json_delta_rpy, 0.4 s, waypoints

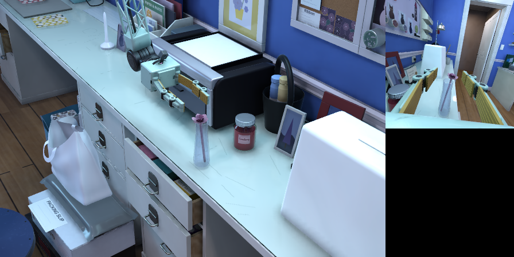R 643 -641 970, -10 -99 -9, -100 10 0, 84. Base. Camera -301 -1823 1763, 54 67 -51, 78 -63 -1

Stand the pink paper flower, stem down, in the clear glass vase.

{"arm": {"position": {"x": 5.4, "y": 40.0, "z": 55.3}, "rotation": {"roll": 0.0, "pitch": 0.1, "yaw": -0.6}}, "base": {"forward": 0.0, "left": -0.1, "turn_left": 0.0}}
